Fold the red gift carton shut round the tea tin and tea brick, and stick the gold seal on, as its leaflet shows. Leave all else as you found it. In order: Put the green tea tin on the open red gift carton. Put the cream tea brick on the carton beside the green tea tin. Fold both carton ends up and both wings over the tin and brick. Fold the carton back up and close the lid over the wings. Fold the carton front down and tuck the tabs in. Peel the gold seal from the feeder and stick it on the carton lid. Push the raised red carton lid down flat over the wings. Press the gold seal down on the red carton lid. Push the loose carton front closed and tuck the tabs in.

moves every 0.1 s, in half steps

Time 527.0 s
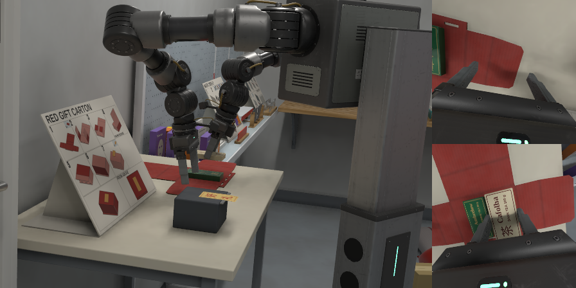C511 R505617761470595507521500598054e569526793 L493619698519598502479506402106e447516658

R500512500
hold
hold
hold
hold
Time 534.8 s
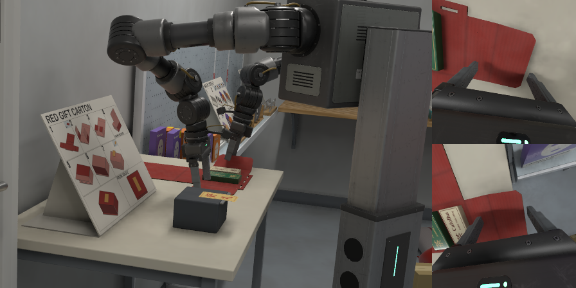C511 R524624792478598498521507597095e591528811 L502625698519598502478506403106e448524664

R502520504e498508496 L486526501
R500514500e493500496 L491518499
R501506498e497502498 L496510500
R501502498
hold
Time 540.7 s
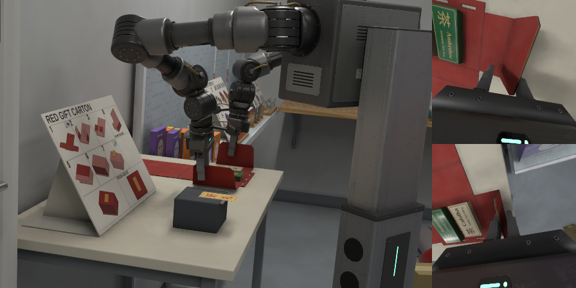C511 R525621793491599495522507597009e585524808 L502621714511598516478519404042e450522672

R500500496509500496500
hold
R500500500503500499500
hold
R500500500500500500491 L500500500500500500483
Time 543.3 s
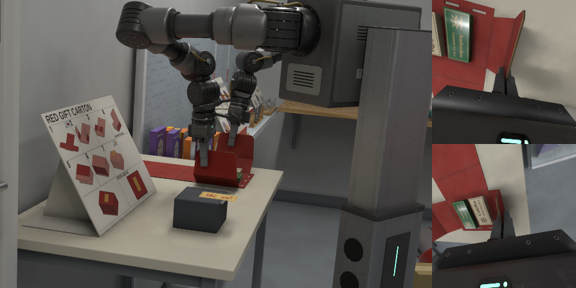C511 R523611786486595472521530593002e590522812 L502612714508600504478506403002e452513682

R495492481465500508500 L500486504492500502500
R497494485468500507500 L502490508493500500500
R499496490474500506500 L502492508496500500500
R500498493484500504500 L502496508
R499500495492498502500 L502498504500500500500
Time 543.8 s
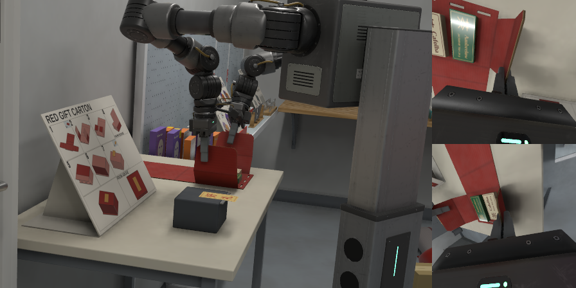C511 R522609783481584450519553583002e594527814 L502609715507600498478500402002e454510687

hold
hold
R501502498500500500500
hold
hold
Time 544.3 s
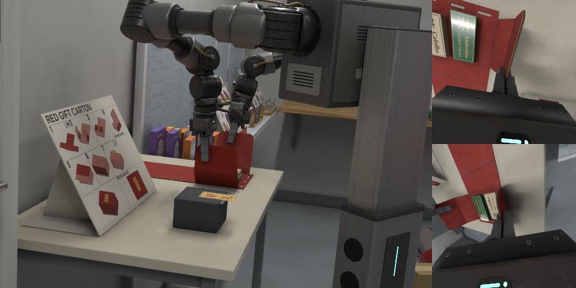C511 R522609783481584449518555582002e594527813 L503609715507600498478500402002e454510688

R502508504505500499520
R502512508510500499540
R502516504515500497540e489490498
R499514497521500496540
R495516481527500493540
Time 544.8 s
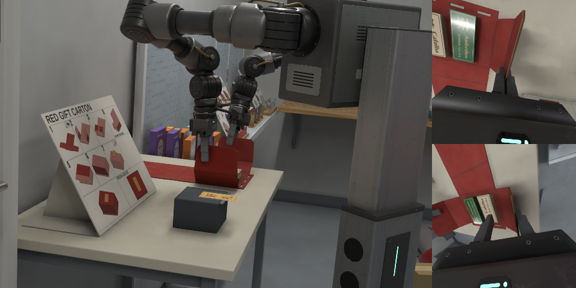C511 R522612783483590460520543588054e592526813 L503609715507600498478500402002e454510688

R493518468532500493540
R492516465531500495530
R494512471525500496519
R496506479516500496500
R499504490508500498500
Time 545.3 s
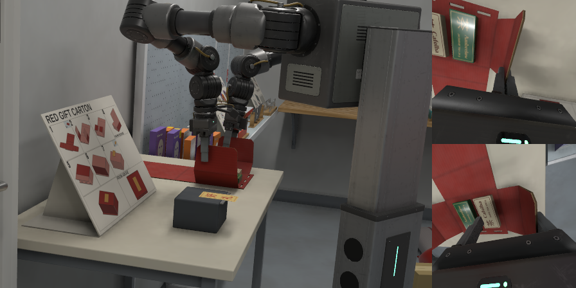C511 R521616776488597480521522595095e583525807 L503610715507600499478500402002e454510687

R500502496
hold
hold
hold
hold
R500500504 L497504494510500499516
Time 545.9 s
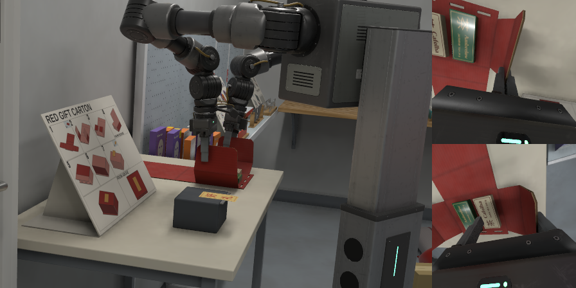C511 R521616776488597481521521595095e583525806 L503610715507600499478501403002e454510688

R502500508 L496508486519500495540
R501498510 L497512482524500495500
R502498508503500499500 L497512485524500495540e478522423
R503498511 L499512495518500497532
R504498514500500500500 L501512505511500497540
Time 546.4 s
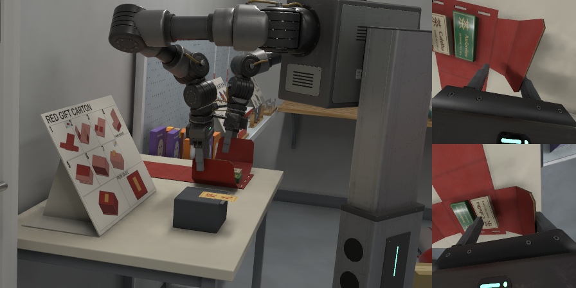C511 R521615778488598482521520596095e583524807 L502613712511598517478520404070e449516671

R504500514 L504512516503500499528
R504500514 L506510522500500500526
R503500511 L507508520497500501500
R502498508 L504506514497500501503
L502504508
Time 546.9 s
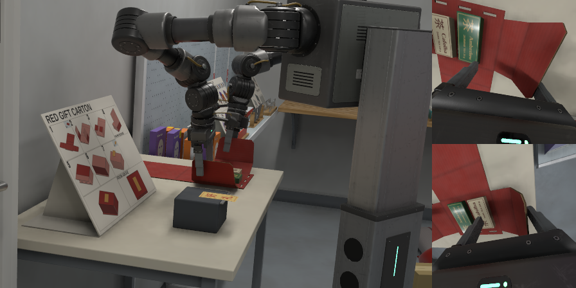C511 R522615781488598481521521595095e585524808 L503615717511598517478519404106e450518674

R501498503
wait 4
L500500500
hold
hold
R498496483501500503500 L501496510
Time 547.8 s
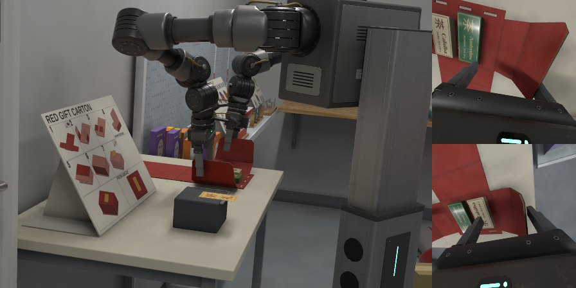C511 R522615781488598482521521595095e585524808 L503615717511598517478519404106e450518675

R496492467500502507500 L505492519499500497500
R492486461503504511500 L508486530499502495500
R491482463503504515496 L510480536501502491500
R494478466501504526500e531500522 L509476537503502488500
R496474467501508535495e549514531 L507474536503504483500
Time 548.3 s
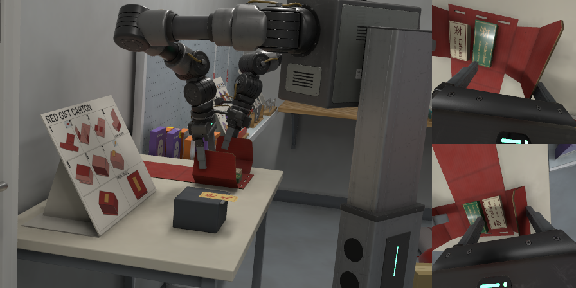C511 R520611771472595484521522595087e588524811 L505611725519597517478521405106e451515678

R495476465499510541500e558528531 L509478540503504483500
R494482462498510543496 L511484541504502486500
R494488462496512544500 L510490543505502487500
R495492465495512545496 L508496542504502489500
R495498465497512545500 L508502542502502492500
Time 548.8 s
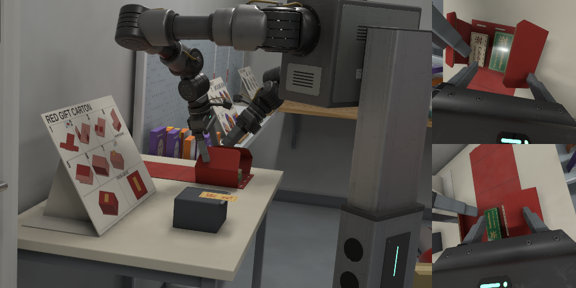C511 R518607762436576488521532592079e604537816 L507607736531593518479526406106e451515680

R495500465498514540495 L510504543503502495500
R496504467498512531500 L509506540
R496508475501508522500 L507508532
R496508484503504511500 L503506518
R499506490501502505500 L501504510
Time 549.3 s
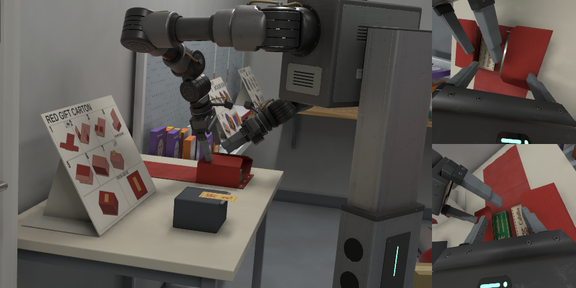C511 R517608755421561494521536591074e614555812 L509609744533593519478527406106e453517686

hold
hold
L500502500
hold
hold
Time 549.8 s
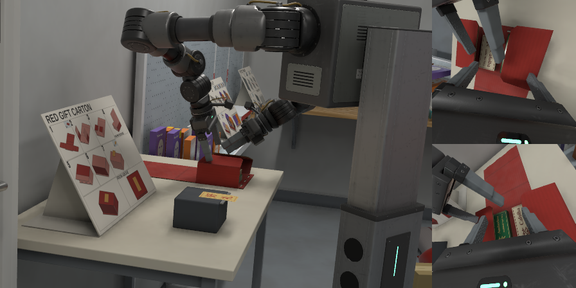C511 R517608755421561494521536591074e614556811 L509609745532593519478527406106e454517687

hold
R506496517503500499509e506486510
R514492536505500499516e516476521
R521494547509500496500e524472523
R526502552513500494515e522472522
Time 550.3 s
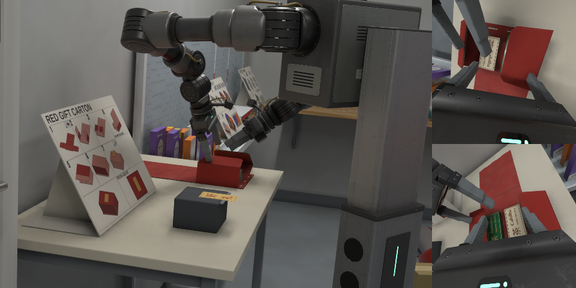C511 R521607763422563497521531593074e617552814 L509609745532593519478527406106e454517687

R527510557518500492500e519472520
R529518558524500491511
R531526562526500487500
R530532561525500484497
R523526557521500487500
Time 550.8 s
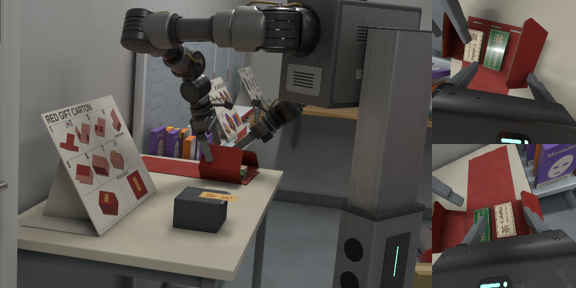C511 R528612777428569511522508597081e622547818 L509609744532593519478527406106e454517687

R517518542517500491500
R512510528512500495500
R508506514506500497500e499492502
hold
hold
